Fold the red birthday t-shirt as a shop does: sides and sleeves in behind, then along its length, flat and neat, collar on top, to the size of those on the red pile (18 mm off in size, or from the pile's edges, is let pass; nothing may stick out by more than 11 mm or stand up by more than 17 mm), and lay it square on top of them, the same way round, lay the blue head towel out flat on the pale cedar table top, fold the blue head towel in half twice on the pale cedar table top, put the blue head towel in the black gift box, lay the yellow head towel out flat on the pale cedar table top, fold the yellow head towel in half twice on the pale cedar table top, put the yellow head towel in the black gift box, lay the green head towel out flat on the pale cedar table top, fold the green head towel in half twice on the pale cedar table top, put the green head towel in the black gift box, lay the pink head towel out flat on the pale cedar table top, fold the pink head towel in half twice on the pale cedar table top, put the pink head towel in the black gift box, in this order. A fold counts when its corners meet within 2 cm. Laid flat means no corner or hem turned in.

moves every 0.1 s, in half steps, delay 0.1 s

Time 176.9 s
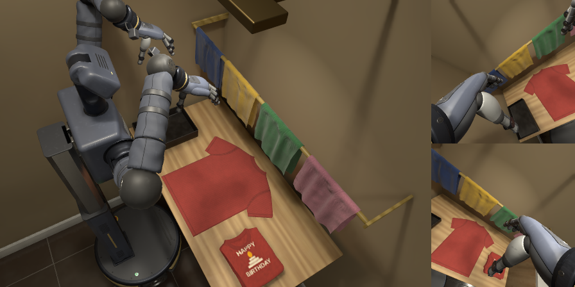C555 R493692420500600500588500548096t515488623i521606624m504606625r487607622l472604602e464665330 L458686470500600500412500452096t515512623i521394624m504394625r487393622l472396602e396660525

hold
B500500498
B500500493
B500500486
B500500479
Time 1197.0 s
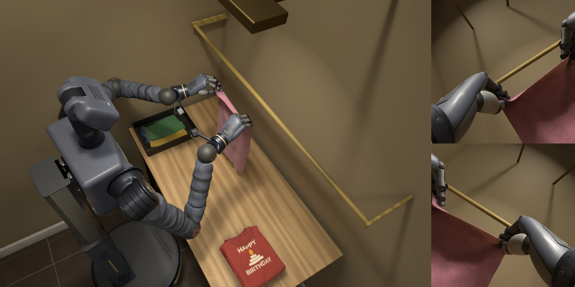C555 R540746451564545562533411531000t515541626i522552626m503549626r487547622l472549610e486807364 L516746494586545524456589488000t514462625i523451625m504453625r487453621l472452609e397771518

hold
hold
hold
R500502500 L500500500
R503504504 L503504504
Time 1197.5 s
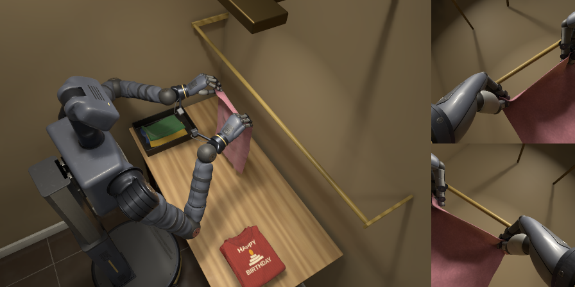C555 R540746451564545562533411531000t515541626i522552626m503549626r487547622l472549610e486807364 L516746494586545524456589488000t514462625i523451625m504453625r487453621l472452609e397771518

R506508507499502502500 L507508508499500502500
R510514511 L513514515499502502500
R512520517497500501500e507496494 L518518519501502503500
R516524523497500501500e518490489 L519524525501504503500
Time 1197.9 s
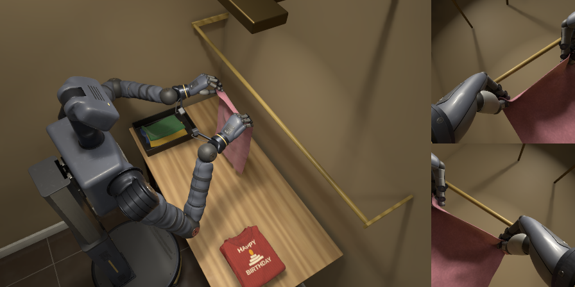C555 R542749453564546561534411531000t515541626i522552626m503549626r487547622l472549610e486807364 L518749496586546523455589488000t514462625i523451625m504453625r487453621l472452609e397771517

R521524525496502503500e515492500 L525524527498504504500
R522524528e507496514 L525524532498502504500
R521520530499502502500e505496518 L525520532498504504500
R522516532496502503500e516490514 L524516533
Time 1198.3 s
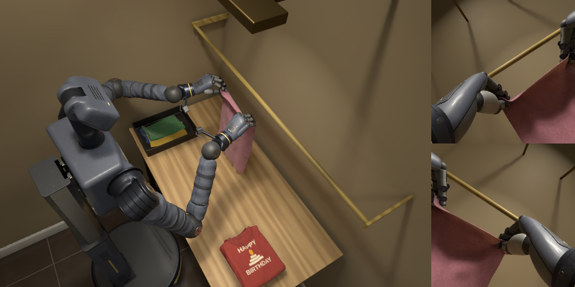C555 R546754459564548559535412533000t515541626i522552626m503549626r487547622l472549610e488806366 L523754502585548521453587488000t514462625i523451625m504453625r487453621l472452609e398771517

R522512532e525484512 L526512534501502503500
R522510532e519486516 L526510534501502503500
R524508533e512488521 L525508536
R524506538e518484522 L524506538
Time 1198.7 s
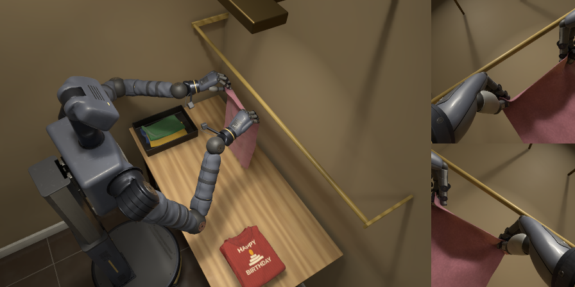C555 R550756465564550558537413534000t515541626i522552626m503549626r487547622l472549610e492804368 L528756508584550519451587489000t514462625i523451625m504453625r487453621l472452609e399770517

R523506540e525480518 L523506540
R524506538e524480520 L523504540
R527504537e524478520 L526502539
R528502535e526474519 L529502533
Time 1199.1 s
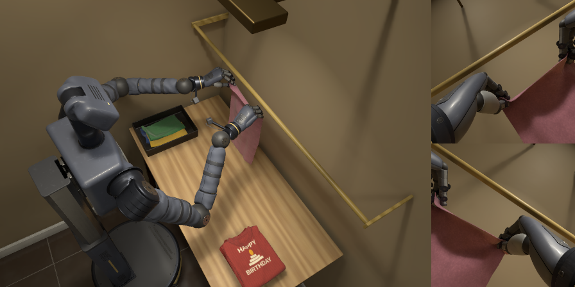C555 R556758475564550558537413534000t515541626i522552626m503549626r487547622l472549610e497799374 L534758518584550519451586489000t514462625i523451625m504453625r487453621l472452609e404769517

R531500532e525474518 L529500531
R532500530e526474516 L532500530
R532500530e528472515 L533500529
R532498526e524474515 L532500526
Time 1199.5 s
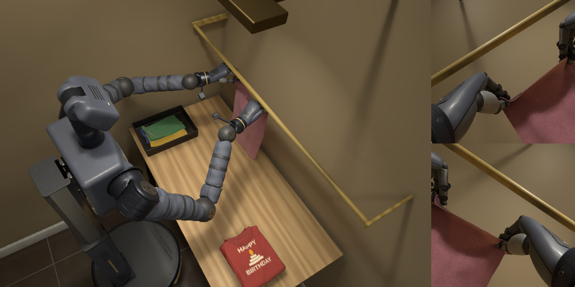C555 R563758482564550558537413534000t515541626i522552626m503549626r487547622l472549610e503793378 L541758525584550519451587489000t514462625i523451625m504453625r487453621l472452609e410767515

R530498521 L529498522
R525498518 L526498519
R522500515 L521500516
R518500513 L518498513
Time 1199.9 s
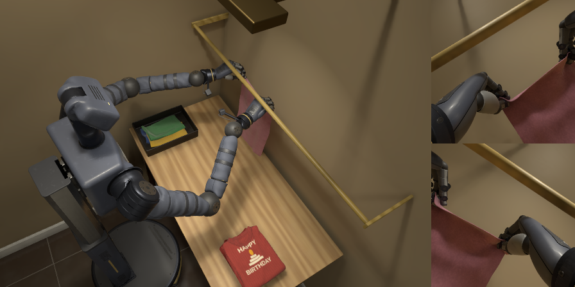C555 R569758486564550558537413534000t515541626i522552626m503549626r487547622l472549610e505790381 L546758529584550519451586489000t514462625i523451625m504453625r487453621l472452609e415766513

R517500510 L515500511
R512498508 L512500508
R506498505 L508500506
R504500502
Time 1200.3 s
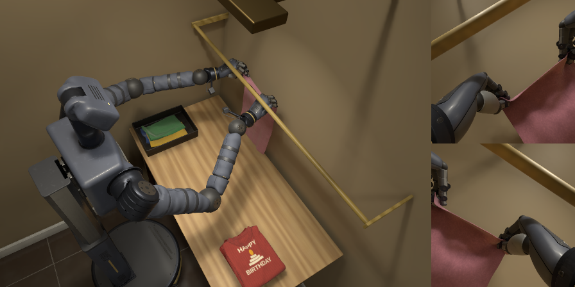C555 R572758489564550558536413534000t515541626i522552626m503549626r487547622l472549610e506788383 L550758532584550519451587489000t514462625i523451625m504453625r487453621l472452609e419765512

R502500501 L500498500
hold
L500500500
hold
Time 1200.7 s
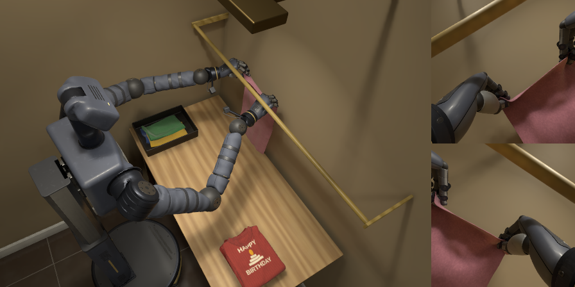C555 R573758489564550558537413534000t515541626i522552626m503549626r487547622l472549610e506787384 L550758532584550519451587489000t514462625i523451625m504453625r487453621l472452609e419765511

hold
hold
hold
hold
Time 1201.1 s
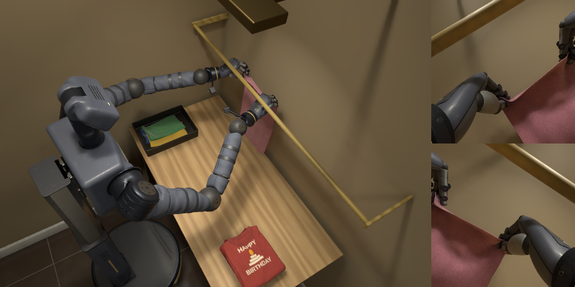C555 R573758489564550558537413534000t515541626i522552626m503549626r487547622l472549610e506787384 L550758532584550519451587489000t514462625i523451625m504453625r487453621l472452609e420765511

hold
hold
hold
hold
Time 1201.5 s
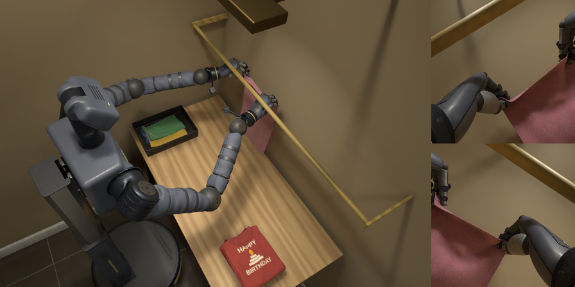C555 R573758489564550558537413534000t515541626i522552626m503549626r487547622l472549610e506787384 L550758532584550519451587489000t514462625i523451625m504453625r487453621l472452609e420765511

hold
hold
R491502496 L491502496
R450518475 L450518475
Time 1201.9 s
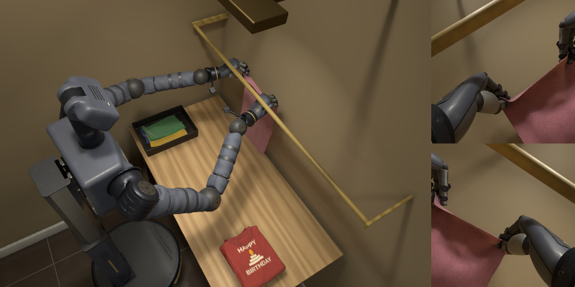C555 R573758489564550558537413534000t515541626i522552626m503549626r487547622l472549610e506787384 L550758532584550519451587489000t514462625i523451625m504453625r487453621l472452609e420765511

R406536450 L406536452
R382546441499500502500e442570435 L382546441499500502500e386552517
R387552443496500503500e441560437 L386552442498500504500e391540511
R403572448493500506500e436554439 L400570449498500508500
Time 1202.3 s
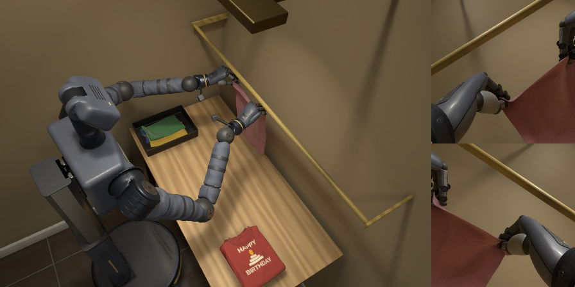C555 R557765481564550558537414534000t515542626i522552626m503549626r487547622l472549610e497798375 L534765524584551519450586489000t514462625i523451625m504453625r487453621l472452609e403774515

R415598456491500509500e426552441 L416596454499500513500
R418610458490500513500e420546440 L421610457497500516500
R413606455489500515500e418538440 L415606456495502515500
R406598452487500514500e419530438 L406598452496502518500
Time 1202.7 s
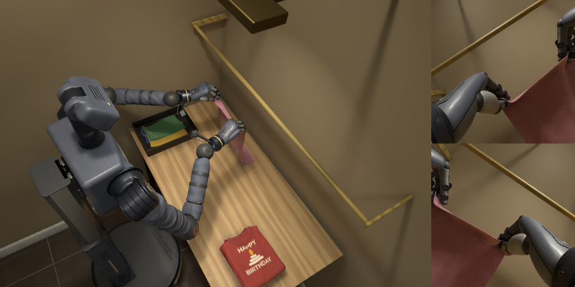C555 R535787469560559555543419540000t515542626i522552626m503549626r487547622l472549610e478811358 L512787512579559518442581487000t514462625i523451625m504453625r487453621l472452609e379783512

R400594449487500514500e417522437 L402594450496500518500
R402592450487500514500e416516439 L402592450496500518500
R404592451487500514500e415508441 L405592449495500520500
R511488510501500498500e512498508 L503498504500500500500
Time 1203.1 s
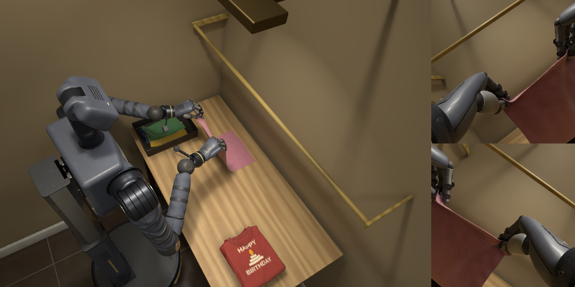C555 R514807457553569549551428547000t515542625i522552626m503549626r487547622l472549610e459815345 L496802503573567517435575485000t514462625i523451625m504453625r487453621l472452609e367785508

Re548496534
R535470519
hold
hold
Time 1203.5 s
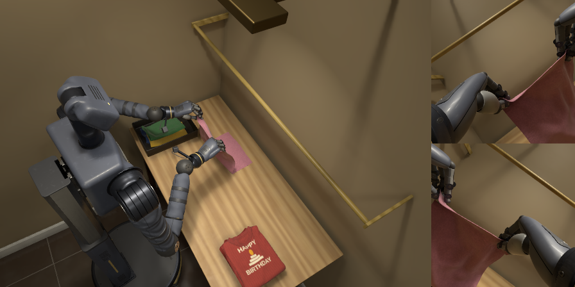C555 R518804460554568550550426546000t515542625i522552626m503549626r487547622l472549610e465814349 L496803503572567516434574485000t514462625i523451625m504453625r487453621l472452609e366785508

hold
hold
hold
Le499508493
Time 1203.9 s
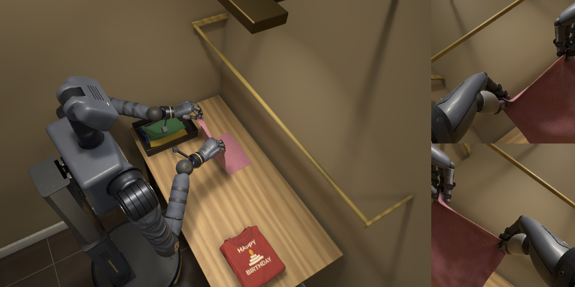C555 R518803460555567550549426546000t515542625i522552626m503549626r487547622l472549610e465814349 L496803503572567516435574485000t514462625i523451625m504453625r487453621l472452609e366785508

Le495526478
Le495538464
Le494540460
Le497538459
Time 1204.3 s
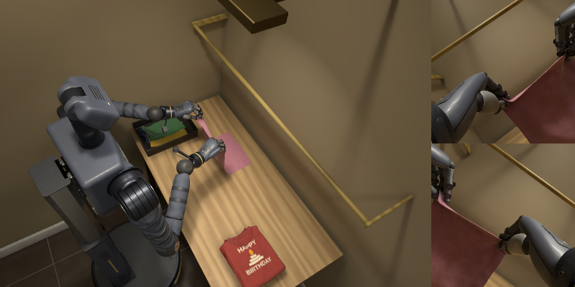C555 R518803460555567550549426546000t515542625i522552626m503549626r487547622l472549610e466814349 L496803503572567516434574485000t514462625i523451625m504453625r487453621l472452609e366792502

Le498538457
Le500536458
Le502532459
L498500499e503530460
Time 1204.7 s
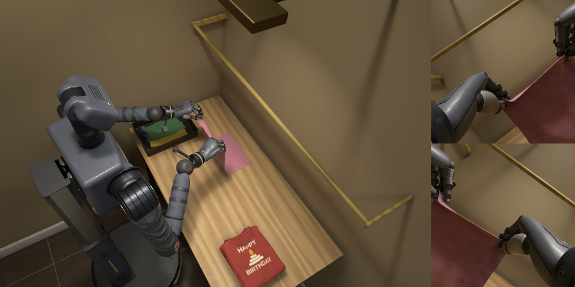C555 R518803460555567550549426546000t515542625i522552626m503549626r487547622l472549610e465814349 L496803503572567516434574485000t514462625i523451625m504453625r487453621l472452609e366797496

Le506530459
Le508528460
hold
hold
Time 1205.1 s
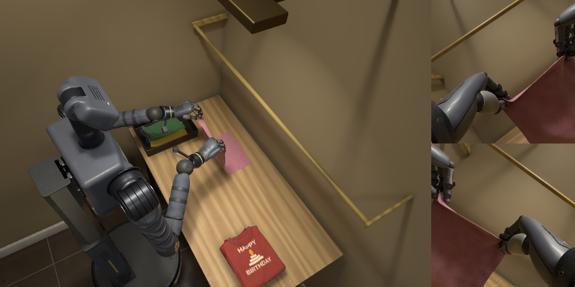C555 R518803460555567550549426546000t515542625i522552626m503549626r487547622l472549610e466814349 L496803503572567516434574485000t514462625i523451625m504453625r487453621l472452609e367804487

L499500502
hold
hold
hold
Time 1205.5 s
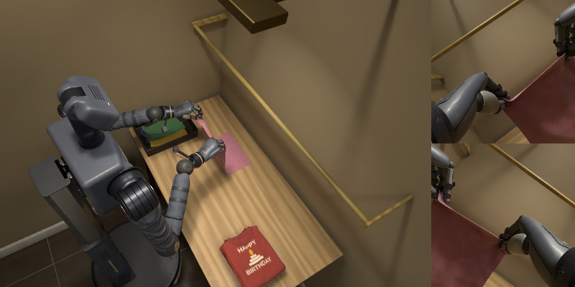C555 R518803460555567550549426546000t515542625i522552626m503549626r487547622l472549610e466814349 L496803503572567516434574485000t514462625i523451625m504453625r487453621l472452609e367804487

hold
R495504497 L495504497
R489510495499500502500 L487510494499498502500
R480518491498500504500 L478518490500498504500
R474524486496500505500 L474524486499500506500
R466530482496500505500 L466530482499500506500
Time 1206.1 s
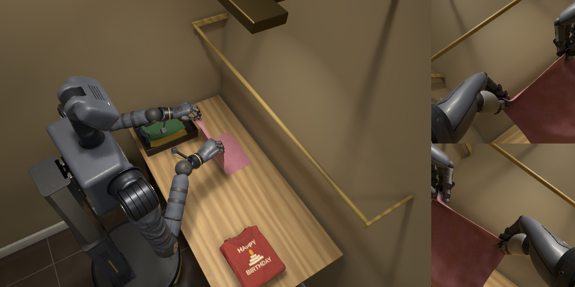C555 R516805459554568549550427546000t515542625i522552626m503549626r487547622l472549610e463815348 L493805502571568517433573485000t514462625i523451625m504453625r487453621l472452609e364805485

R463534480495500506500 L463534480498500508500
R461536480495500506500 L459538479498500508500
R461538480495500506500 L458538481498500508500
R461538480495500506500 L460538481498500508500
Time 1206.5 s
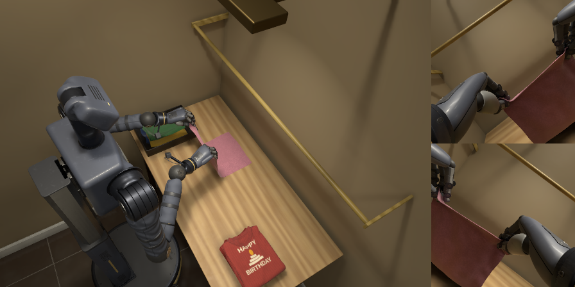C555 R508813455551572547553431549000t515542625i522552626m503549626r487547622l472549610e456815343 L485813498567572516430569484000t514462625i523451625m504453625r487453621l472452609e357804481

R463538480495500506500 L463538480498500508500
R463540480495500506500e476496476 L464540479498500508500
R461540480493500506500e476494476 L461540480498500508500
R461540480493500506500 L461540480498500510500
